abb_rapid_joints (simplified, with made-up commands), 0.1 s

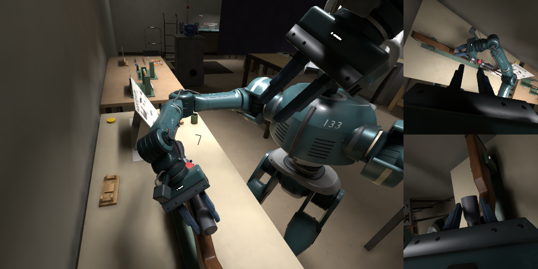R joints 90 28 -83 73 -54 75 -16, 521 -18 216, -18 66 -73, 80 -33 -50, 42. L joints 128 23 -76 76 -65 93 55, 454 32 509, 32 -41 -86, -22 -91 35, 30. Torso joints 332. Base. Camera 727 153 629, -59 -59 -55, -74 67 7
T_ROB_R: MoveAbsJ [90.3,27.5,-82.9,73.1,-54.2,75.0,-15.7], v10, fine, tool0;
T_ROB_R: g_MoveTo 41.8;
T_ROB_L: MoveAbsJ [128.4,23.4,-76.3,75.5,-64.9,93.3,54.8], v10, fine, tool0;
T_ROB_L: g_MoveTo 30.3;
Set_torso [331.7];
Set_base [0.0,0.0,0.0];

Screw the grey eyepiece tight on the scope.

T_ROB_R: MoveAbsJ [87.9,25.3,-81.3,66.3,-48.3,80.0,-16.5], v300, fine, tool0;
Set_base [0.1,0.2,0.0];
